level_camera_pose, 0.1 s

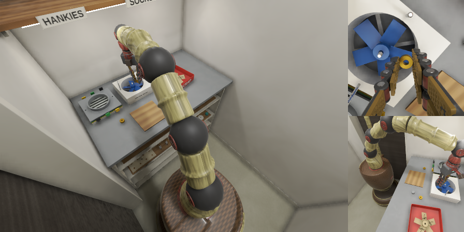R -234 601 741, 5 100 0, 98 -5 -17, 21. Base. Camera 1512, 0 80 60, 100 0 0
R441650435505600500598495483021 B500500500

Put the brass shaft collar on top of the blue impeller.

R432649438505600500599495487014
